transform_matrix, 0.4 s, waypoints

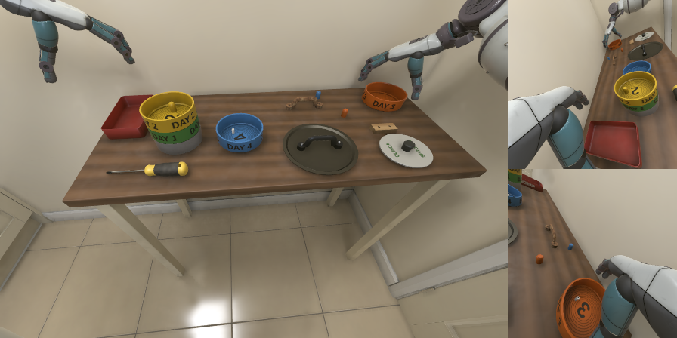R 1003 -228 54, 1 1 -100, 50 87 1, 119, tips 21 -30 142, 30 146 143, 6 146 144. L 639 553 172, 0 0 -100, -81 58 0, 119, tips 21 30 142, 30 -146 143, 6 -146 144. Base. Camera 249 22 396, 62 18 -76, 28 -96 0
right matrix: -0.868 0.496 0.006 1.003 0.496 0.868 0.005 -0.228 -0.003 0.008 -1.000 0.054; gripper: 0.119; thumb: 0.021 -0.030 0.142; index: 0.030 0.146 0.143; middle: 0.006 0.146 0.144
left matrix: -0.580 -0.814 0.002 0.639 -0.814 0.580 0.001 0.553 -0.002 -0.001 -1.000 0.172; gripper: 0.119; thumb: 0.021 0.030 0.142; index: 0.030 -0.146 0.143; middle: 0.006 -0.146 0.144
base: 0.000 0.000 0.000

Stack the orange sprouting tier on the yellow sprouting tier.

right matrix: -0.868 0.496 0.006 1.002 0.496 0.868 0.006 -0.228 -0.002 0.009 -1.000 0.036; thumb: 0.021 -0.019 0.149; index: 0.030 0.136 0.150; middle: 0.006 0.136 0.151
left index: 0.030 -0.147 0.142
